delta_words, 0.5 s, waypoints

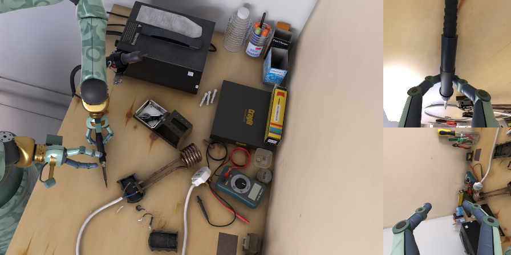R -80 838 374, 98 21 2, -21 98 0, 42, tips 0 -27 96, 0 26 97. L -96 1078 532, 7 94 -33, 98 0 21, 10, tips 0 11 95, 0 -10 96. Camera 1104, 12 87 48, 99 -14 0

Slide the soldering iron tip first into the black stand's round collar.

R right 1 down 2 away 1 tipaway 0 open 1t500500500i500500500 L right 6 up 58 away 25 tipaway 7 ccw 9 tipleft 5 close 10t500474482i500536466
